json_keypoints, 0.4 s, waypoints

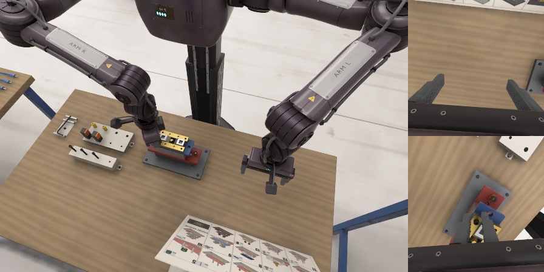R 402 -8 149, 0 -1 -100, -81 -58 0, 18. L 423 361 172, 0 0 -100, 1 -100 0, 110. Base. Camera 709 287 857, -46 -18 -87, -31 95 -3
{"right": {"points": [402.2, -7.4, 269.0, 417.7, 3.2, 149.0, 386.6, -19.2, 149.1]}, "left": {"points": [423.3, 361.6, 292.1, 423.5, 296.4, 172.1, 422.8, 426.4, 172.0]}, "base": [0.0, 0.0, 0.000]}

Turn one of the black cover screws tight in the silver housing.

{"right": {"points": [404.3, -4.5, 269.5, 411.7, 10.2, 149.4, 397.1, -20.9, 149.6]}, "base": [0.1, 0.0, 0.000]}
